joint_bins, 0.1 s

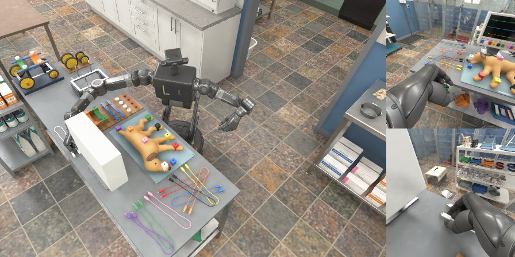R joints 92 64 -79 57 -72 43 -161, 677 -494 15, 24 53 -81, 91 -41 0, 4, tips 15 32 124, 16 59 126, 6 43 74, -10 40 66, -22 39 60. L joints 29 72 28 106 107 -90 34, 422 378 197, -2 -66 -75, -100 3 0, 9, tips 15 -29 124, 15 -64 125, 6 -44 74, -10 -40 66, -21 -39 59. Torso joints 150. Base. Camera 1527 363 1446, -64 -9 -76, -19 98 5

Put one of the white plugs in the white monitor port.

128 128 128 128 128 128 128 1 128 130 127 128 125 127 128 128 128 128 128 128 128 128 128 128 128 128 128 128 128 128 25 128 128 128 128 128 128 128 128 128 128 128 128 128 128 128 128 128 128 128
